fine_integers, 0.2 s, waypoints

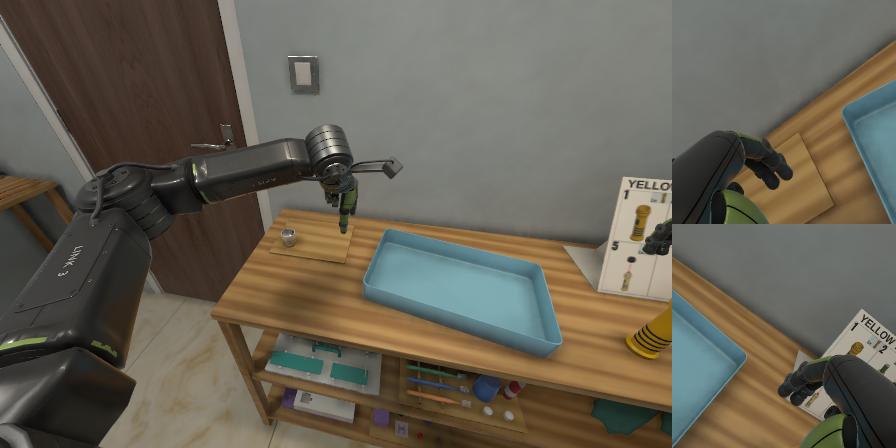R 557 -337 276, -1 1 -100, 100 9 -1, 76, tips 15 1 124, 24 92 126, 7 92 125, -10 40 66, -22 39 60. L 576 197 213, 0 0 -100, -98 -19 0, 58, tips 15 -10 124, 24 -83 125, 6 -84 125, -10 -40 66, -21 -39 60. Base. Head 22 36. Camera 105 33 560, 75 30 -59, 37 -93 0
55692,-33726,27563,-21135,-23137,4,7571,1513,148,12416,2357,9197,12568,674,9242,12531,-985,4027,6641,-2157,3900,5966,57609,19668,21270,24231,-19961,38,5816,1515,-1025,12434,2381,-8315,12519,602,-8365,12538,-981,-3999,6600,-2131,-3910,5980,0,0,0,3828,6277

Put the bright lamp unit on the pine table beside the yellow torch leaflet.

55905,-33544,27596,-21159,-23150,-90,7625,1513,95,12483,2353,9238,12576,679,9259,12532,-1005,4030,6566,-2136,3902,5976,59147,24334,19000,24577,-19517,31,5821,1517,-1022,12433,2384,-8296,12519,680,-8367,12536,-1007,-4037,6685,-2081,-3858,5997,-3,-3,-1,3810,6277
